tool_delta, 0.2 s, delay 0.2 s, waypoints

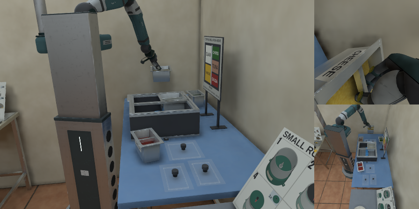R 17 303 1848, 59 81 1, -8 5 100, 5, tips 17 36 124, 23 57 126, 7 57 125. Base. Camera 1326, -1 30 95, 100 4 0

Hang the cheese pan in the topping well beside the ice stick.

R519476480500500500495t502524489i498487494m499488494 B500500499
